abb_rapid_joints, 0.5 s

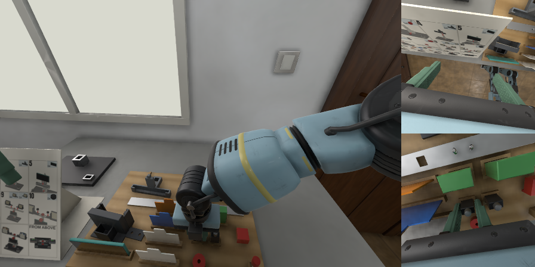R joints 145 -7 -126 98 -65 51 84, 413 57 837, 1 0 -100, 8 -100 1, 28. L joints 49 118 -6 114 120 -92 18, 347 478 1079, 0 0 -100, 0 -100 0, 110. Torso joints 374. Base. Head 10 31. Camera 215 15 1299, 84 14 -52, 17 -99 0
T_ROB_R: MoveAbsJ [144.8,-7.0,-126.1,98.4,-65.2,51.2,83.8], vmax, fine, tool0;
T_ROB_R: g_MoveTo 28.1;
T_ROB_L: MoveAbsJ [48.7,117.8,-6.1,113.6,119.9,-92.4,18.1], vmax, fine, tool0;
T_ROB_L: g_MoveTo 110.0;
Set_torso [373.9];
Set_base [0.0,0.0,0.0];
Set_head [9.6,31.1];

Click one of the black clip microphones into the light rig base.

T_ROB_R: MoveAbsJ [147.1,-5.5,-123.7,99.2,-63.2,53.7,82.8], vmax, fine, tool0;
T_ROB_R: g_MoveTo 0.0;
T_ROB_L: MoveAbsJ [48.9,117.8,-6.2,113.7,120.0,-92.4,18.1], vmax, fine, tool0;
